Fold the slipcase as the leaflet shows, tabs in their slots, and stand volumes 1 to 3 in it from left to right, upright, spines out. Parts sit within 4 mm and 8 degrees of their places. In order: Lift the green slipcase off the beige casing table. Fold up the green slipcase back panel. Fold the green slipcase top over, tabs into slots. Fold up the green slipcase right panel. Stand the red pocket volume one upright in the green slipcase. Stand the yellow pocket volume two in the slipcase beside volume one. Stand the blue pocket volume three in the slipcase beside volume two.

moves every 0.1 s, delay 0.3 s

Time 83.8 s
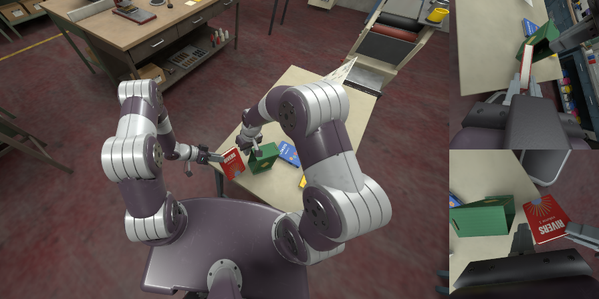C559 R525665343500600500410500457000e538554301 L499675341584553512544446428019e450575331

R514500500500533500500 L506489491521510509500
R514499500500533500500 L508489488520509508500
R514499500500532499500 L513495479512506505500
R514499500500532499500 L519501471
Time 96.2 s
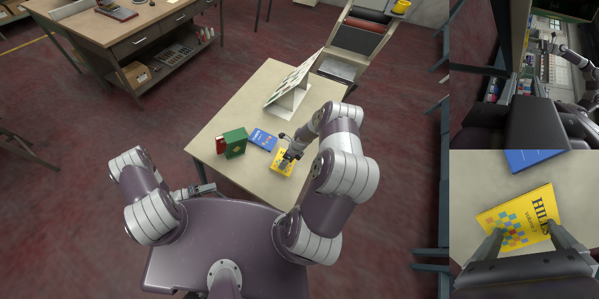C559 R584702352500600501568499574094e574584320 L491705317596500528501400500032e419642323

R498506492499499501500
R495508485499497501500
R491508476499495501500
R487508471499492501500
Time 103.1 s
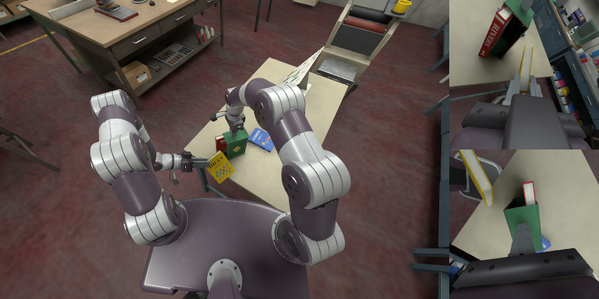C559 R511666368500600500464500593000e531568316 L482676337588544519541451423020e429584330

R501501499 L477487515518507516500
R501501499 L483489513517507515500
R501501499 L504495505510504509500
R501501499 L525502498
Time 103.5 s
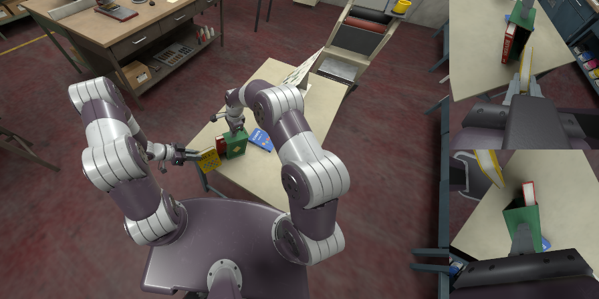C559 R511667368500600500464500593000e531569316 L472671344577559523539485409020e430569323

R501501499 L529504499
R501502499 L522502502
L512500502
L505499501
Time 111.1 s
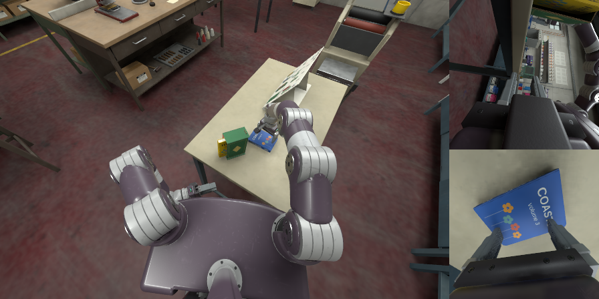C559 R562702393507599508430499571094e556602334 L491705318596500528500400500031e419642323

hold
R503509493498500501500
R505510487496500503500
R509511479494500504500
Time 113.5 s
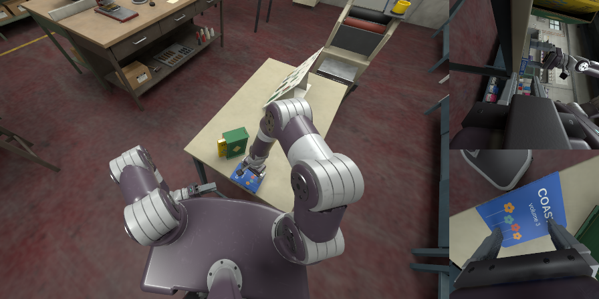C559 R533702333500600501428499569094e539577317 L491705318596500528500400500031e419642323

R485510497
R491510498500499501500
R494510498
R496510498
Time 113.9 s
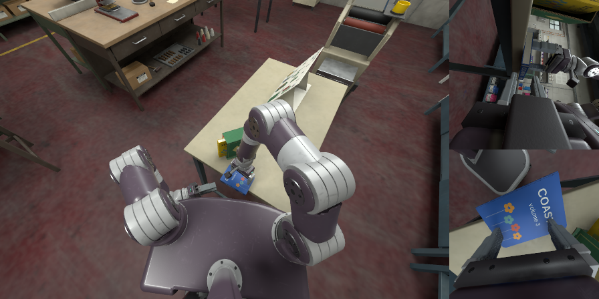C559 R521702331500600501426499567094e529578315 L491705318596500528500400500031e419642323

hold
hold
R499501498 L503499504500501500518
R499491498 L506499508
R500476499 L509499511
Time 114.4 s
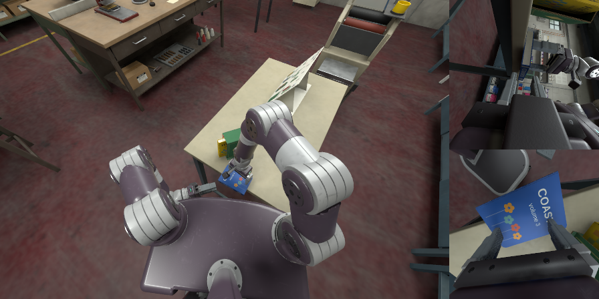C559 R519702331500600501425499567094e527578314 L491705318596500528500400500031e419642323

R501467499 L512498513501501500500
R502472499500500500500 L513498514
R501481499 L512498515500501500500
R501491499 L510499512
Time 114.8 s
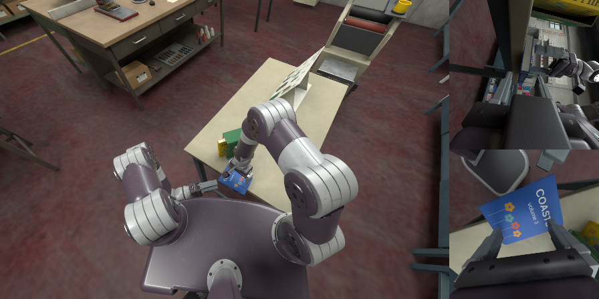C559 R519697330499600501425499567094e528573311 L494705320596500527500400500049e424641326

L507499508
L503499504500500500500
R500499499
hold
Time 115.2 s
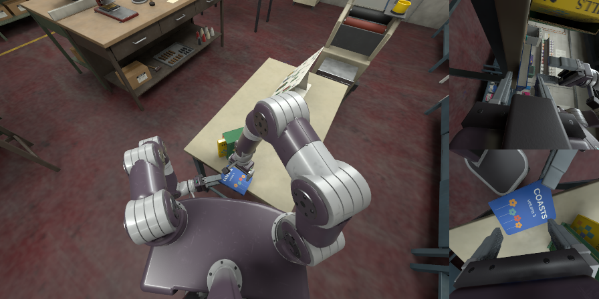C559 R519689330499600501425499567094e530566307 L498704327597500525500400500049e434639332

L501500499
L501500499500500500460
L501500499500500500460
L500500500500500501462
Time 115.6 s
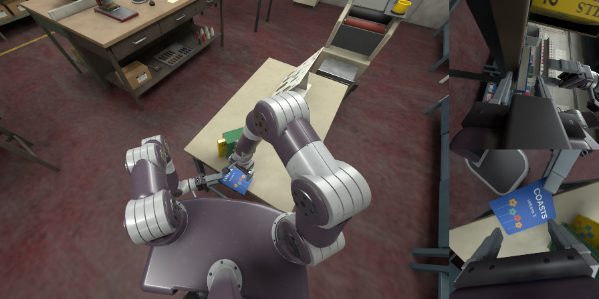C559 R519689330499600501425499567094e530566307 L499704328597500525500400500049e435639333

hold
L501498499
hold
hold
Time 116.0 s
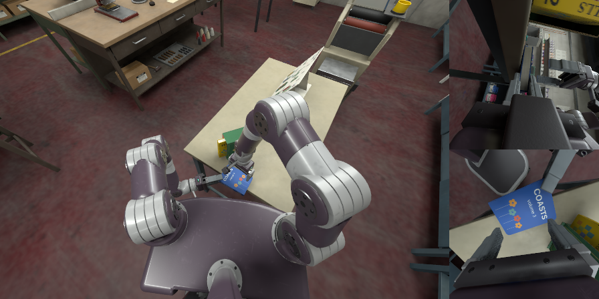C559 R519689330499600501425499567094e530566307 L499705328597501525501400500020e435639333

hold
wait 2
R500488504500502500460 L500491499
R499475510500504500460 L500482498501500500500
R497464518500507499460 L500476494506502502500
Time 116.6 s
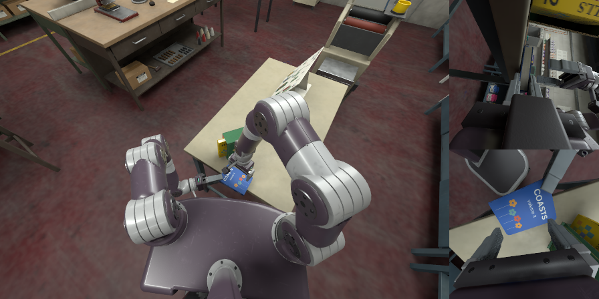C559 R519689330499600501425499567094e530566307 L499704328597501525501400500020e435638333

R495457527500510499460 L501474492511504506500
R493460536500513500460 L501476491515505509500
R492469543500516500486 L500478491519507511500
R490482549499519500500 L500480495520507512500
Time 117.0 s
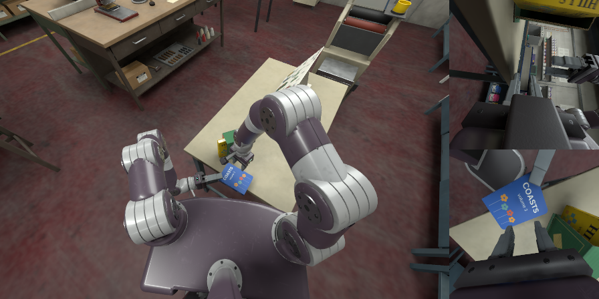C559 R518677337500600501431499572028e532560305 L499697327597504523505400494020e434632335

R489493552500519500500 L500481500519507513500
R492498544500516500500 L498482503519507513500
R494499531501512500500 L495483504519507513500
R497501516501506500500 L492483505519507513500
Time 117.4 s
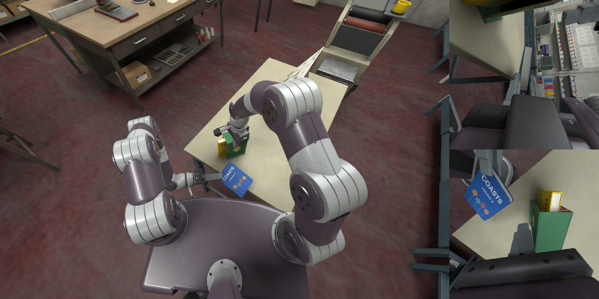C559 R514665357500600500451500587000e532559308 L499688324597517517522408467020e433616336

R499502504501502500500 L489484507519507513500
R501502499 L486485510519507513500
R501502499 L483486513519506513500
R501503499 L479487515518506514500
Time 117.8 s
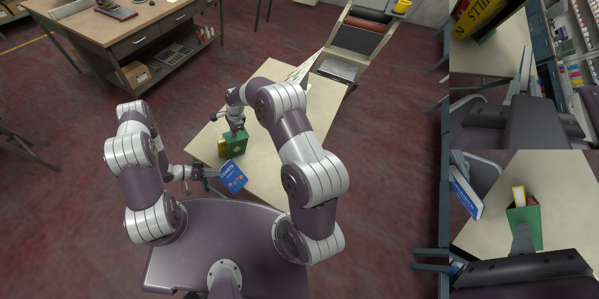C559 R511666368500600499464501593000e531566316 L496681327593533514535429439020e435597335

R501503499 L475488516518507514500
R501502498 L472488518518507514500
R500502499 L471487519519506515500
R500502499 L470486520518506515500
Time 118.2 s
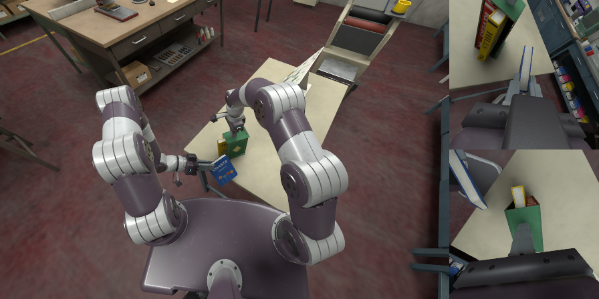C559 R511667368500600500465500594000e531567316 L487675333586549517540457419020e434580330

L473487520517506514500
R501502498 L494494517512504510500
L517502513506502504500
R502503499 L524503509
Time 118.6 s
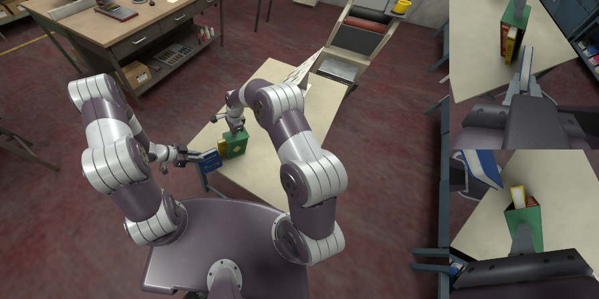C559 R511668368500600500465500594000e530568317 L475671340576560523538486409020e433567322

R501504499 L519501506
L512500502
L506500501
R501505498
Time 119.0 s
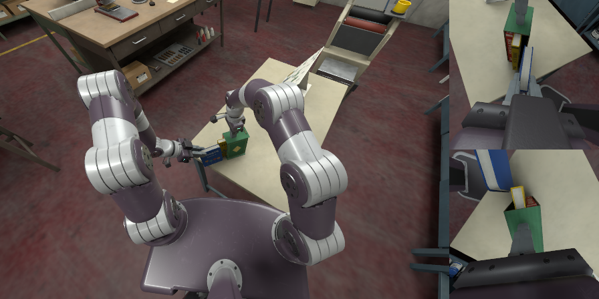C559 R511668368500600500465500594000e530568317 L478671347571565527535501406020e439564322

hold
hold
hold
hold
L501502507499498500500
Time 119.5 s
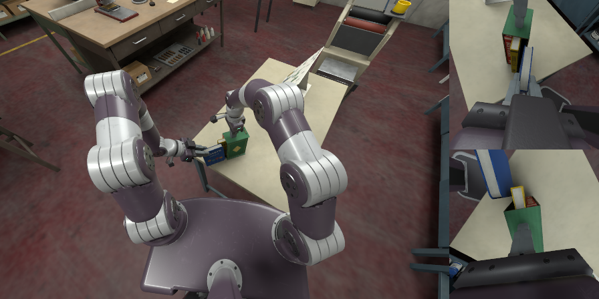C559 R511668369500600500465499594000e530568317 L481671348572564527535500406020e441565324

L503504513498496501500
L507503511498497502500
L510501507498499503500
L512500505499500503500
L512499504500500503500
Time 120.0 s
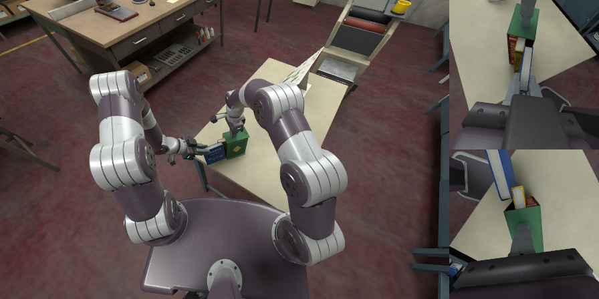C559 R511668369500600500465499594000e530568317 L482672351570566528538499408020e443566325

L511498504500500502500
L510498504500500501500
L511498504500501500500
L512498504500502500500
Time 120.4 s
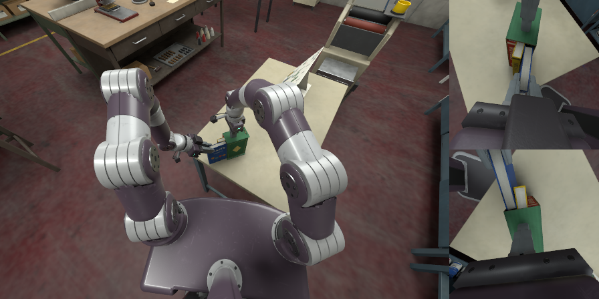C559 R511668369500600501465499594000e530568317 L486673353567570526538498408020e449565326

L512499504500502500500
L513499504500502499500
L514499504
L515499504
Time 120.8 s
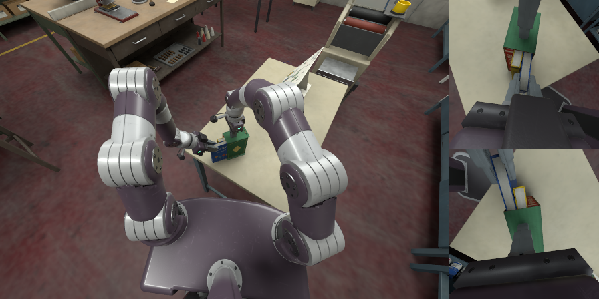C559 R511668369500600500465499594000e530568317 L492673356566571525536499407020e453564326

L516498504
L516498504
L513498504
L509499502
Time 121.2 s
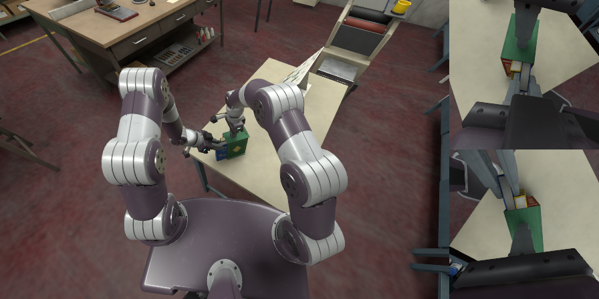C559 R511668369500600501465499594000e530568317 L497673358566571524535499406020e458565327

L503499500
hold
L499499498
hold
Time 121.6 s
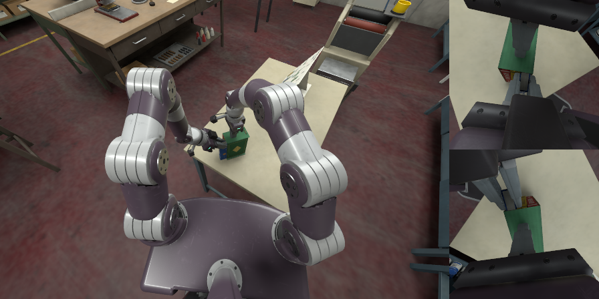C559 R511668368500600500465499594000e530568317 L502673359567571524535499406020e461565327

hold
hold
L500499499499500501510
L499499499499500501506
L499499498
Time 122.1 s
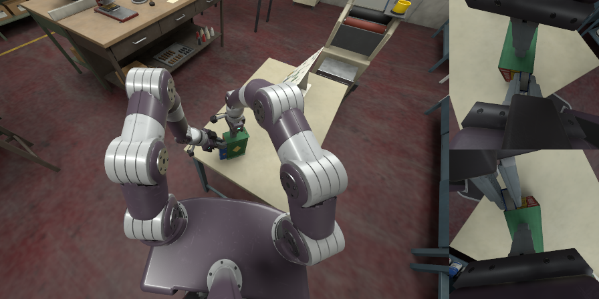C559 R511668368500600501465499594000e530568317 L501673359567570524535499406020e461565327

L498500498
L493500497
L487500495
L481502494
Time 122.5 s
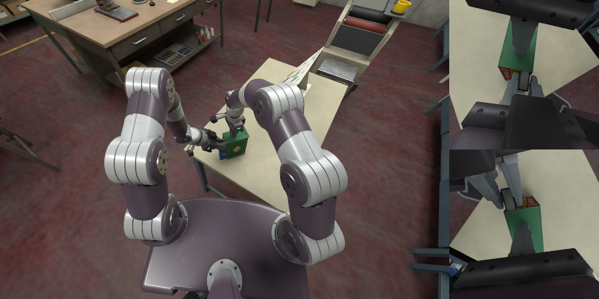C559 R511668369500600501465499594000e530568317 L501673359566571523535498406026e461565327

L478507494
L483516499501501500500
L490524505
L494528508501500501500
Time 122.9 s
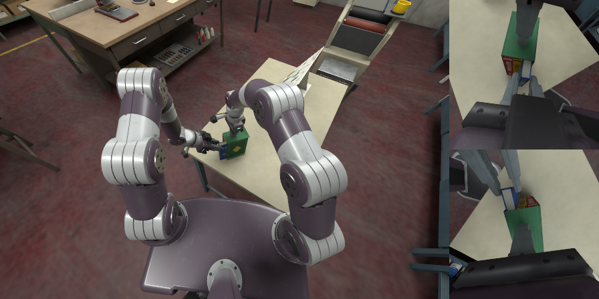C559 R511668369500600501465499594000e530568317 L494674357567571523535498406026e456565327

L497527508
L508518509
L520507510
L522501509
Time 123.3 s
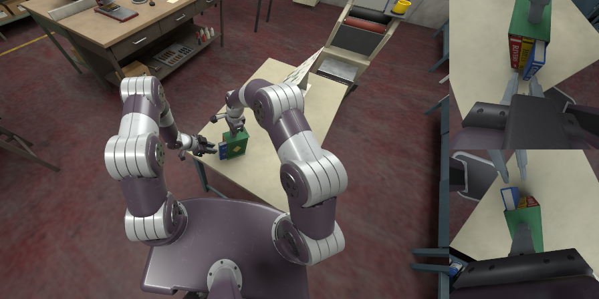C559 R511668368500600501465499594000e530568317 L490685359567571523534499406026e451574332

L517500506
L509499503
L503499500501500500500
hold
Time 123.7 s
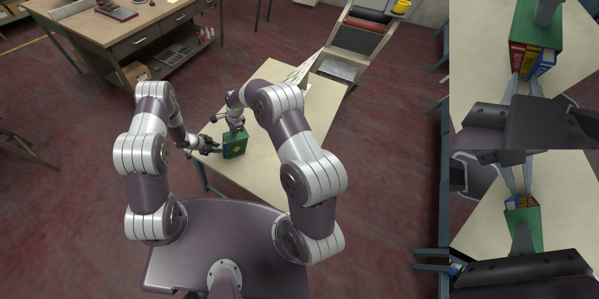C559 R511668368500600501465499594000e530568317 L497688363566571524534500406026e456579335

hold
hold
L503499501
L505499501
L506500501
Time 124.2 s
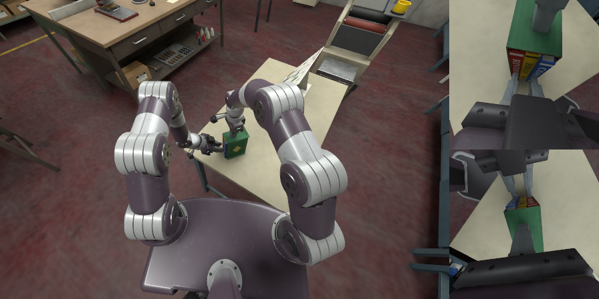C559 R511668368500600501465499594000e530568317 L498688364566571524534500406026e459579335

L505500502
L505499502
L506499501
R500499499500500500500 L500499500
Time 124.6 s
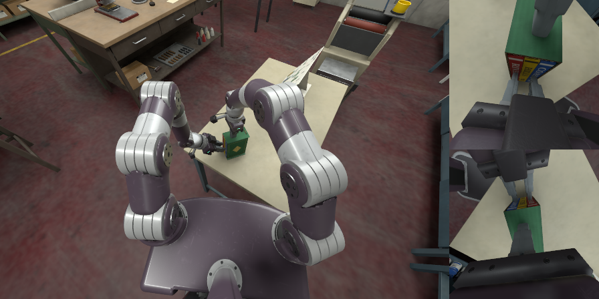C559 R511668368500600501465499594000e530568317 L500688364566571524534500406026e460580335

hold
hold
R501500499
hold
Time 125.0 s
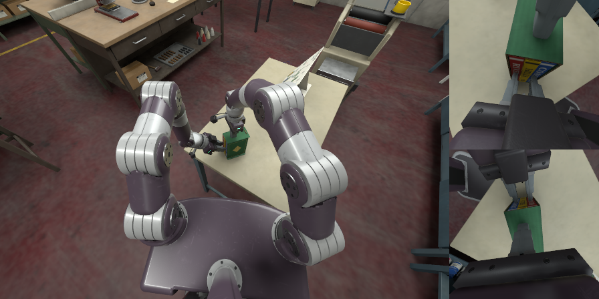C559 R511668368500600500465500594000e530568317 L500688364566571524534500406026e461579335

hold
L493499496
L486499492
L491499489
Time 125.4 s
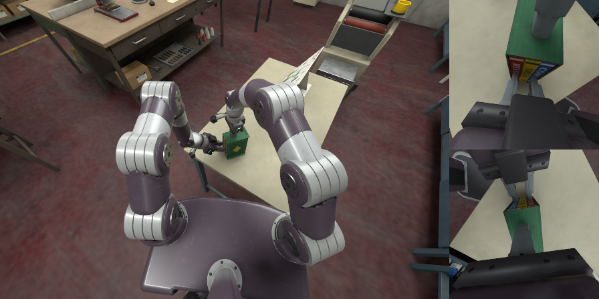C559 R511668368500600501465499594000e530568317 L500688364566571524534500406026e460579335

L502500488
L511500494
L514499501
L511499502
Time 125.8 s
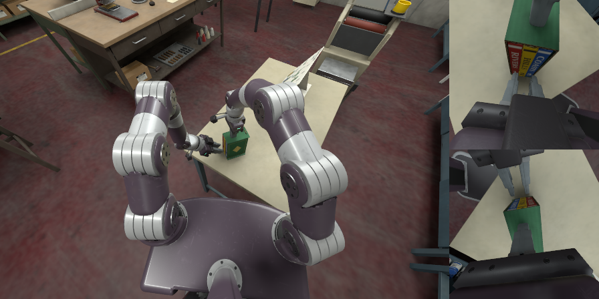C559 R511668368500600500465499594000e531568317 L497688361566571524534500406026e457579334

L507499501
hold
L501499500
L495499498
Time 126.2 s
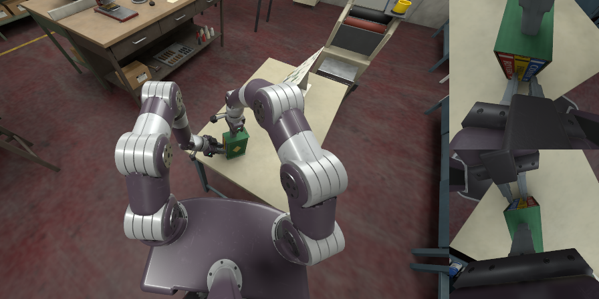C559 R511668368500600500465499594000e530568317 L501688361566571524534500406026e461579334

L489499495
L491500495
hold
hold
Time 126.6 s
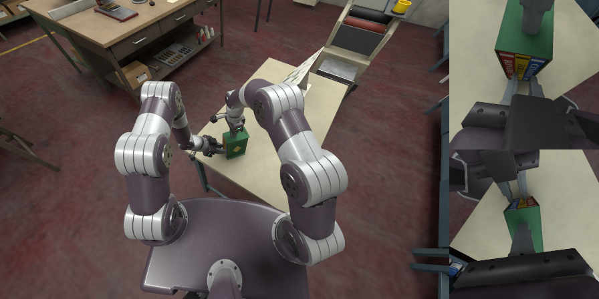C559 R511668368500600500465499594000e530568317 L500688361566571524534500406026e461579334

L501499499
R501498499500500500540 L500498499500500500534
R501492499500500500540 L494495497
R500483499500500500540 L486492494
R500473498500500500526 L477488490
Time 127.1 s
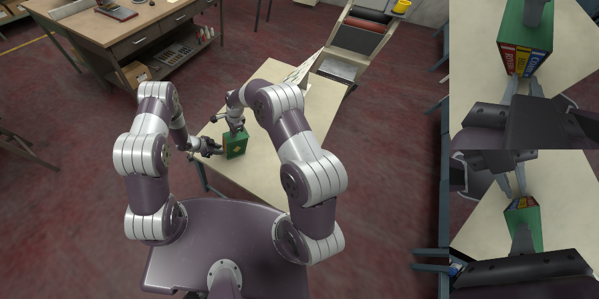C559 R511668368500600500465499594000e530568316 L498688360566571524534500406026e459579334

R500466499 L473484488
R500470499 L476486490
R501479499 L483490493
R501489500 L492495496
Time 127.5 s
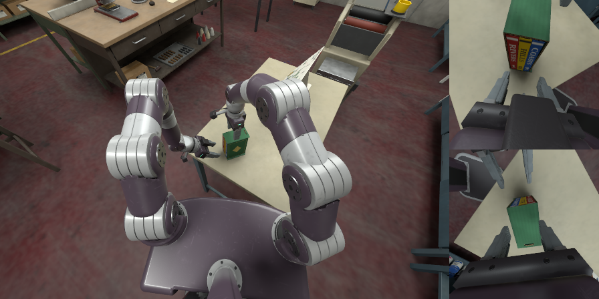C559 R511659368500600500465500594060e531564314 L490684357566571524534500406060e453576332

R501496500
hold
hold
L500499499
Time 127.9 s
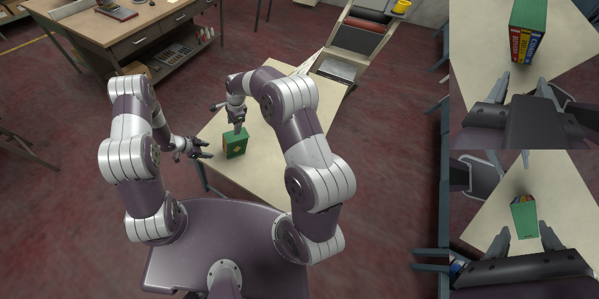C559 R511652368500600500465500594060e532559312 L484681355566571524534500406060e447571329

hold
hold
R501500498
hold
hold
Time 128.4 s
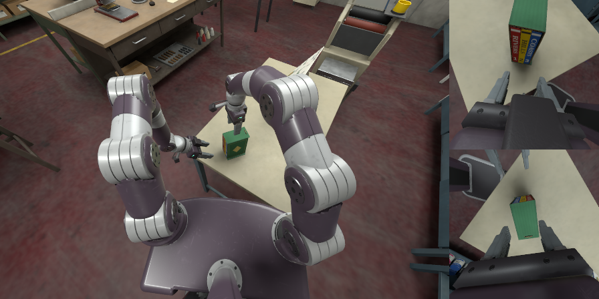C559 R511652368500600500465500594060e532559312 L484681355566571524534500406060e447571329

hold
hold
R501499499
hold
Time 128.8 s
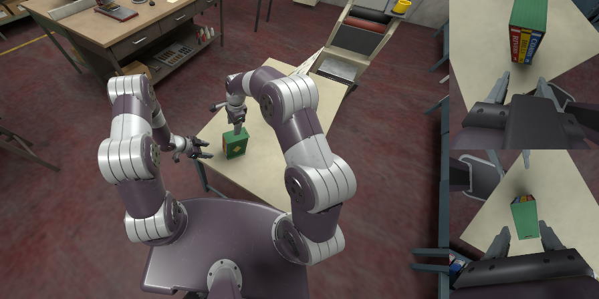C559 R511652368500600500465500594060e532559311 L484681355566571524534500406060e447571329

hold
hold
hold
hold
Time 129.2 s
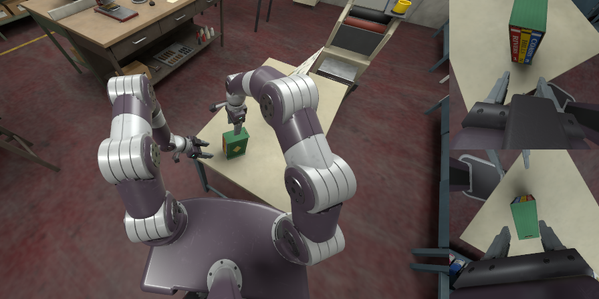C559 R511652368500600500465500594060e532559311 L484681355566571524534500406060e447571329

done
